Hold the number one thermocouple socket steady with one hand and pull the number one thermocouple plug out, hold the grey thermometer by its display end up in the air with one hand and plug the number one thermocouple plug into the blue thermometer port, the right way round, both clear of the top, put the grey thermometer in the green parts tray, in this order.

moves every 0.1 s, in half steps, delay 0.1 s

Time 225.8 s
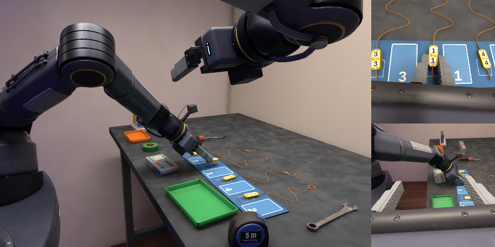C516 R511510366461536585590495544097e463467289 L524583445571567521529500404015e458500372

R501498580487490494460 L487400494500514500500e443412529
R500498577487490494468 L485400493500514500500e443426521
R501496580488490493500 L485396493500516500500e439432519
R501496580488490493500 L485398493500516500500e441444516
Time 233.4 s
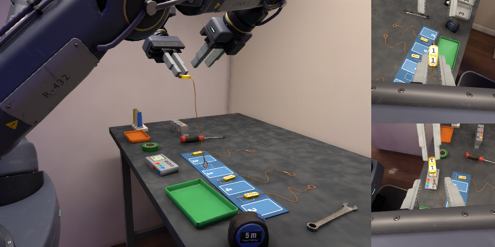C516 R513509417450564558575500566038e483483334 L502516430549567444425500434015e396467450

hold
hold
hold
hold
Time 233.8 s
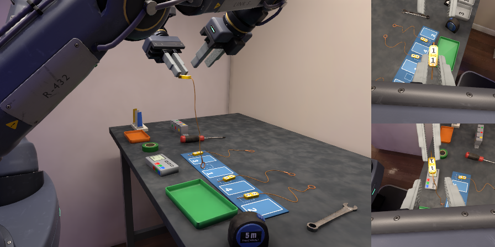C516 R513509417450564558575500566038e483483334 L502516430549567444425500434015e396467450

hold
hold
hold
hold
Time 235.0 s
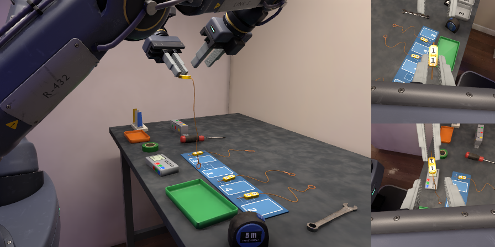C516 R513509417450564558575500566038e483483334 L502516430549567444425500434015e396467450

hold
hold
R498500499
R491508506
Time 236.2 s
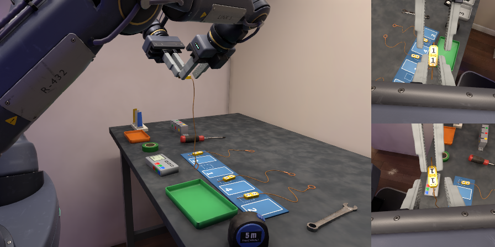C516 R505517426450564558575500566038e481481335 L502516430549567444425500434015e396467450

hold
hold
R499498497501500498462
hold
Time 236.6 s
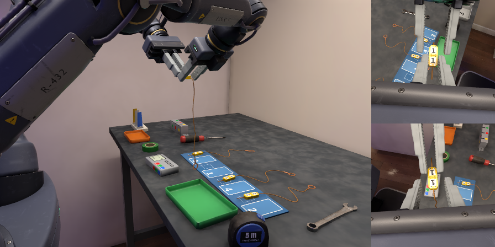C516 R505518427450564558575500566038e481481335 L502516430549567444425500434015e396467450

R498498496500500500500
hold
hold
R498500499
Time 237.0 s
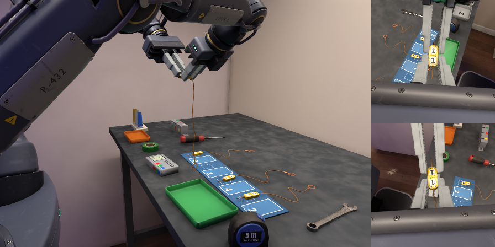C516 R505518427450565558575500566015e481481335 L502516430549567444425500434015e396467450

hold
hold
hold
hold
hold
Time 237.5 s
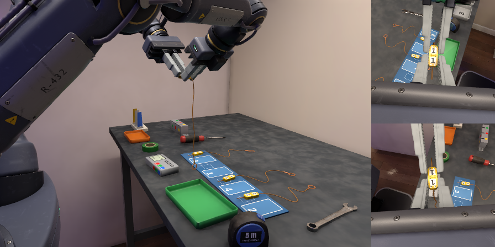C516 R505518427450564558575500566015e481481335 L502516430549567445425500434015e396467450

R496498495
hold
L498498499500500500500
L498498499
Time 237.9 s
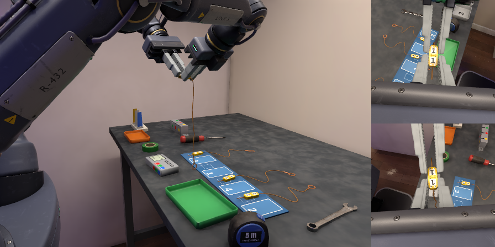C516 R505518426450565558576500565015e481481335 L502516430549567444425500434015e396467450

hold
hold
R501498494
R503498490
R507498488
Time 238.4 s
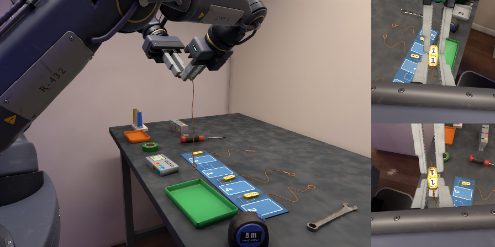C516 R505518426450564558576500566015e481481335 L502516430549567444425500434015e396467450

R509500485
R514500481
R517500475
R520498475
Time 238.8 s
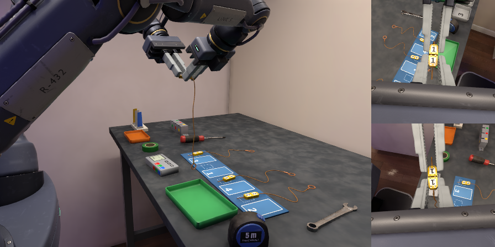C516 R506518425449564558575500566015e481481334 L502516429549567444425500434015e396467450

R515496479
R508498486
hold
hold
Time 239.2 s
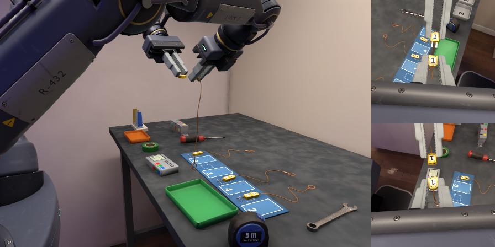C516 R509518421450564558575500566015e482482332 L502516430549567444425500434015e396467450

hold
hold
hold
hold
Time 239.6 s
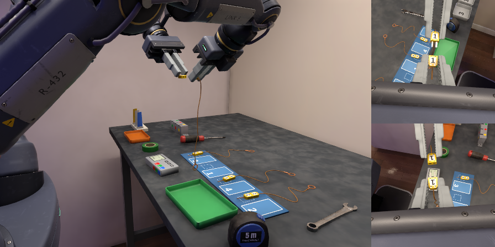C516 R509518421450565558575500566015e482482332 L502516430549567444425500434015e396467450

hold
hold
hold
hold
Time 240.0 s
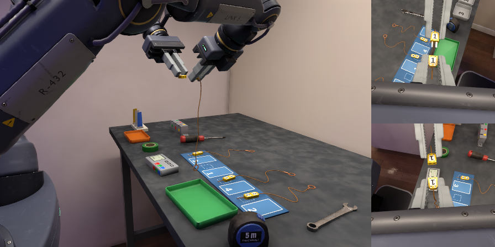C516 R509518421450565558575500566015e482482332 L502516430549567444425500434015e396467450

hold
hold
hold
hold
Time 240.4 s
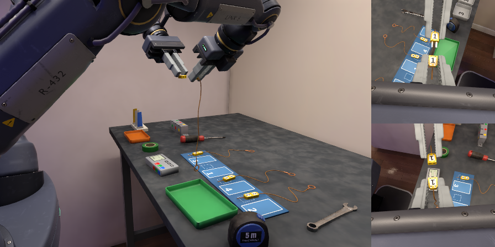C516 R509518421450565558575500566015e482482332 L502516430549567444425500434015e396467450

R495500492500512500500 L528512512500486500500
R493500489500524500500 L554526526500470500500
R492498486501532498500 L566538530500462500500
R491500488500532500500 L560544529501462498500
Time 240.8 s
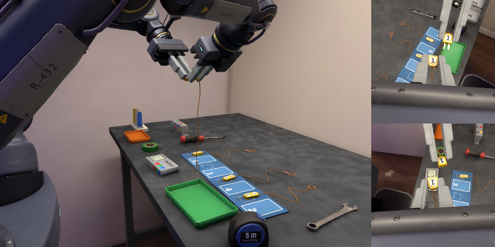C516 R509518420455564562581500559015e480478328 L508519433554567449432499427015e399468451

R491500488500530500500 L548558525501460498500
R491500488500530500500 L537570520502460501500
R490498485500530500500 L526578516502460501500
R493500484500532500500 L518584513501460498500
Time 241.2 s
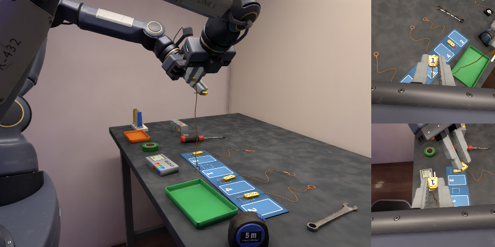C516 R507518418470564570592500539015e472470319 L518531439566568466455500411015e405469452

R493500484500532500500 L512592512501460498500
R492500486501530498500 L508598510500460500500
R492500486501530498500 L505598508500460500500
R492500486500532500500 L503600507500460500500
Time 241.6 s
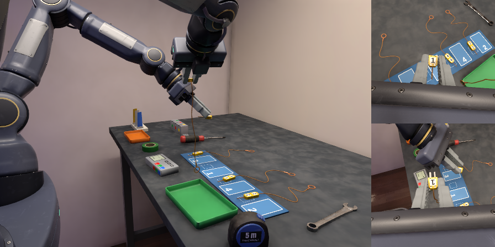C516 R506519415487564576599500517015e463464313 L522550442573567486482500402015e412470450

R490498485500532500500 L502596508502460501500
R493498484500530500500 L501594510502462501500e590516445
R492500483500530500500 L499588509502464501500e583526456
R490500485500530500500 L498578508502470501500
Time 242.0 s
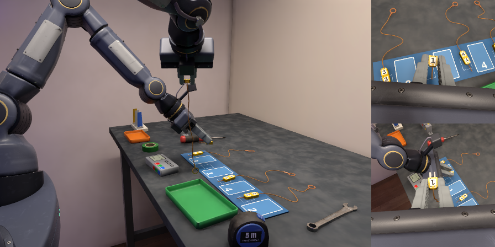C516 R505519412505564577600500494015e455460308 L523571443573568507510499401015e429471440

R490500485498530499500 L497564505502478501500
R492500486498530499500 L499548502502486501500e540530499
R490500485500532500500 L499534502500492500500e526526507
R492500483500532500500 L497522501500494500519e517518506
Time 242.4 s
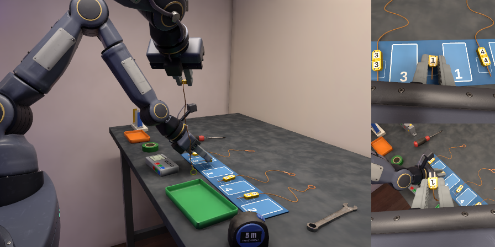C516 R503519409521564573596500472015e447458306 L523585445571568520527500404015e441478436

R492500483500532500500 L497510498e510510503
R493500484500528500500 L499502497e503504502
R495498490500518500500e468494511 Le502502501
R496498495
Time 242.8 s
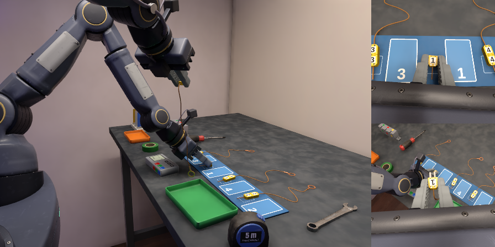C516 R502520406537564567588500452015e438456306 L523588445570568522529500404015e443480437

hold
hold
hold
hold
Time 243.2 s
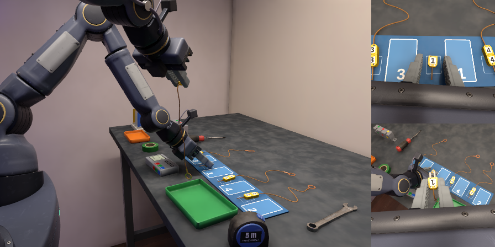C516 R502520405539564566586500449015e436455307 L523588445570568522529500404034e443480437

hold
hold
hold
hold
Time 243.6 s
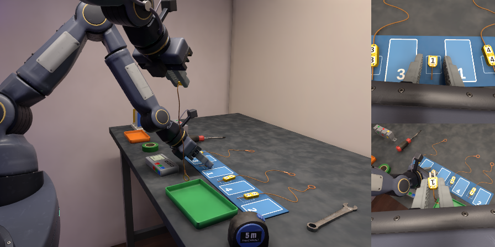C516 R502520405539564566586500449015e436455307 L523588445570568522529500404034e443480437

hold
L493468496501508498500
L485438493501514498540
L475422494498522499540
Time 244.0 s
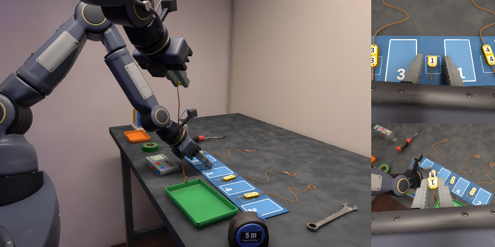C516 R502520405539564566586500449015e436455307 L523586444571568520527501404034e441479437

L468426495498528499540
L460448504500532500540
L454478507500536500529
L454494510498536499500
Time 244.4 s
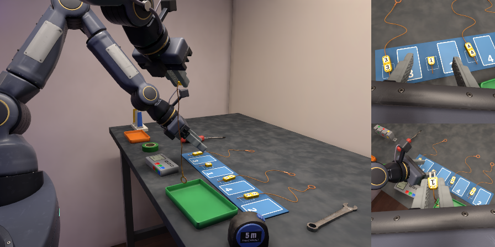C516 R501520405539564566586500449015e436455306 L516572444573568506509500400073e424471445

L456502511499534497500
L459504510499534497500
L459504510498536499500
L459502510498536499500
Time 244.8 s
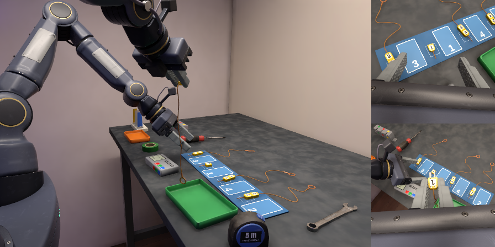C516 R502520406539564566586500449015e436455306 L507572446573567487483500401088e408480464

L459502510499536497500e426576568
L463502508499536497500e436576555
L463502508498536499500e444574546
L462502505498536499500e455566536
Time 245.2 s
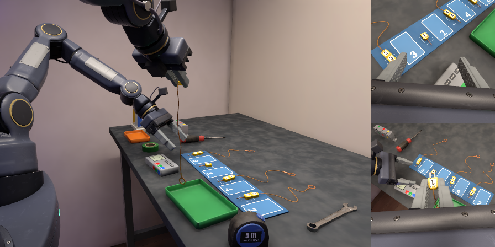C516 R501520406539564566586500449015e436455307 L499573449568566468458500409088e392494478

L459504506498536499500e464560529
L461504507498536499500e472554523
L461502507498536499500e478548517
L458502507498536499500e485542514
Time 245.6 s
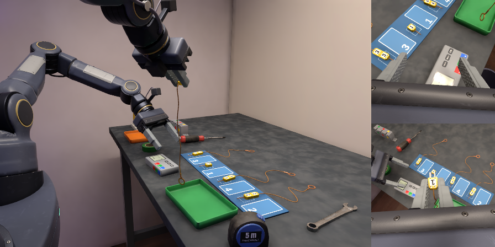C516 R501520406539564566586500449015e436455307 L491574450558565451436500424088e384507484

L458504507500534500500e491534511
L461504507500534500500
L466502505498532499500
L477500503498520499500
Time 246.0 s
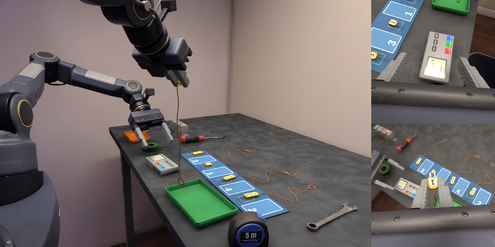C516 R502520406539564566586500449015e436455307 L482575453543565438418500443088e381514486

L488500500500508500500
hold
hold
hold
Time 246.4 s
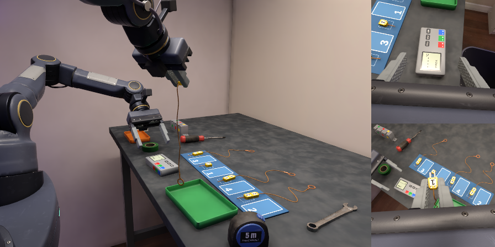C516 R502520406539564566586500449015e436455307 L479575453538564433413500450088e381516487

hold
L505514491
L508530486
L510540483
L509542485
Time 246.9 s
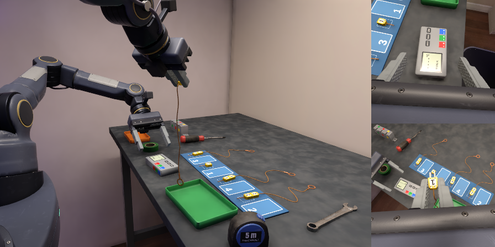C516 R502520406539564566586500449015e436455307 L480578452538564433413500450088e383518487

L507538488e512528507
L503532490e509524505
L501522494e505516503
L501514494e503510502
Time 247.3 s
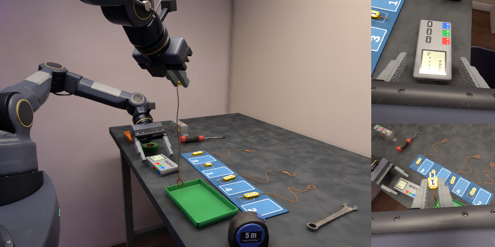C516 R502520406539564566586500449015e436455307 L482587450538564433413500450088e386523489

L500506496e502504501
L499502497e504502500
Le500500500
hold
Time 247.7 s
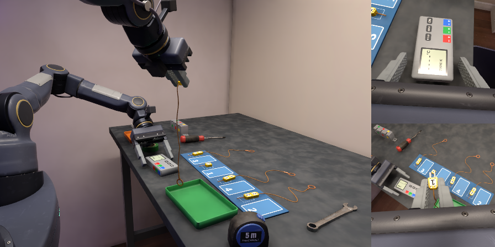C516 R502520406539564566586500449015e436455306 L482589449538564433413500450088e386524489

L498498499502500501460
L498498499502500501460
L499498497500502500460
L499498497500500500460
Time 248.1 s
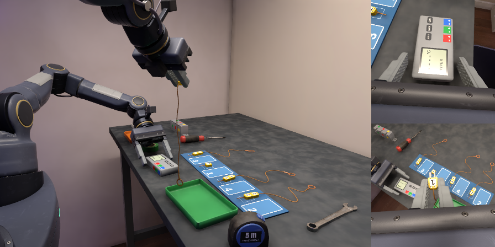C516 R502520406539564566586500449015e436455306 L482589449537565434413500450076e386524489

L499498497500500500460
L499498497501500498490
L499498497501500498490
L498498499500500500490
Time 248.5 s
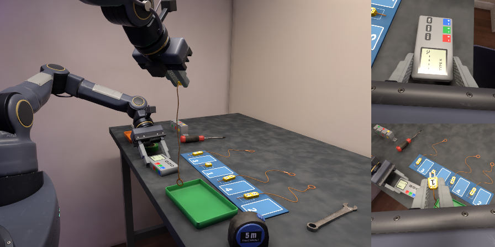C516 R502520406539564566586500449015e436455306 L482589449538565434413500451064e386524489

R497498501 L498496499
R490496517 L499478497500498500500
R480492537e483496539 L501456498500496500500
R473490552e473496556 L501434503500488500500
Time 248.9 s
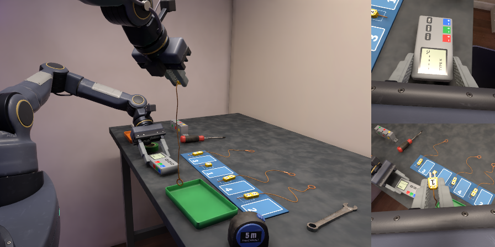C516 R500519408539564566586500449015e436455308 L482586449538565434414500450064e386523489

R472488558e467498562 L500420507500480500500
R472490558e466502564 L502422513501474498500
R471494560e463506564 L504430516499470497500
R471510555e465510565 L505438519498466499500
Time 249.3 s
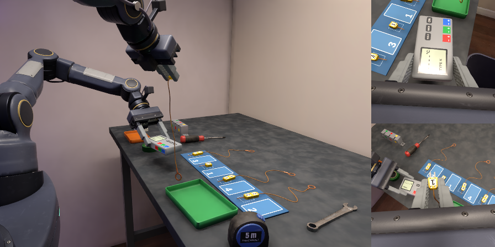C516 R495517421539565565586500449015e429455320 L483571452548565441422500437064e381511485

R474526550e471512564 L505440519498466499500
R482544534e481512554 L504444516500468500500
R489558519e493512542 L504452516500472500500
R494566506e505512534 L503460514500476500500
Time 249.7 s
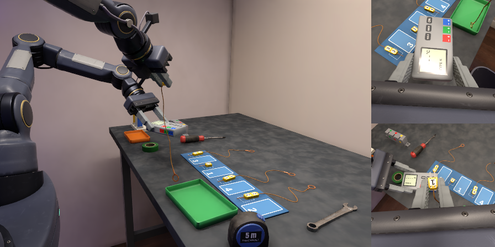C516 R490524431539565565586500449015e423457333 L484559456561565454440500420064e374499479

R496568502e518510528 L501468510500482500500
R496568500 L500482504501490498500
R498568499
R497568501
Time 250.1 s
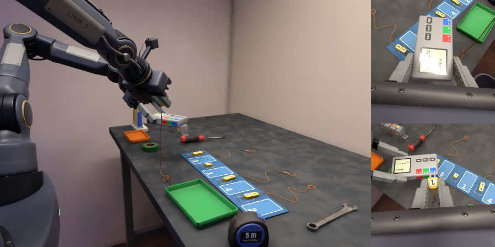C516 R490539432539564566586500449015e426459339 L484554459566565461449500414064e372492474

R498566503
R500556507
R503544511
R507524516
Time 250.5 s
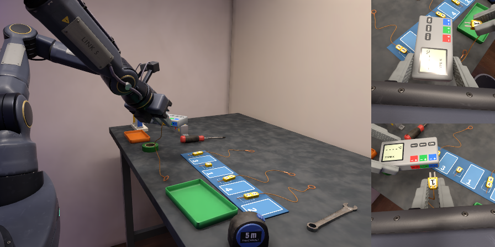C516 R490551433539564566586500449015e437462343 L484554459566565461449500414064e372492474

R508508514
R504498509
R502498501
hold
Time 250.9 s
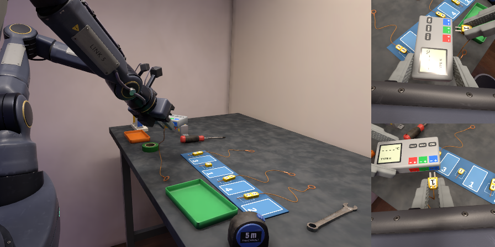C516 R491555437539564566586500449015e440464347 L484554459566565461449500414064e372492474

hold
hold
hold
hold
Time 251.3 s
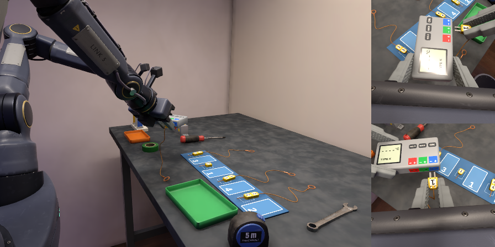C516 R492555437539564566586500449015e441464347 L484554459566565461449500414064e372492474

R499496497
hold
hold
hold
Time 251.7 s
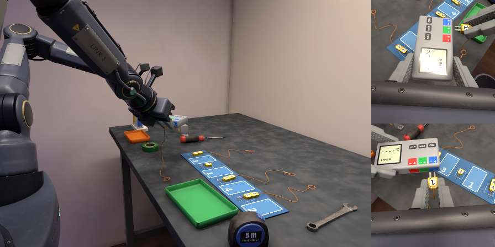C516 R492554437539564566586500449015e440464347 L484554459566565461449500414064e372492474

hold
hold
hold
hold
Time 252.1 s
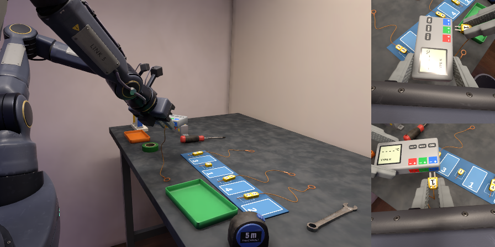C516 R492554437539564566586500449015e440464347 L484554459566565461449500414064e372492474

hold
hold
hold
hold
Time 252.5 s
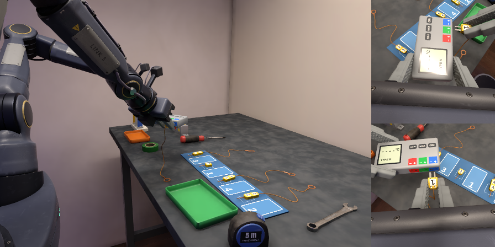C516 R492554437539564566586500449015e440464347 L484554459566565461449500414064e372492474

hold
hold
hold
hold
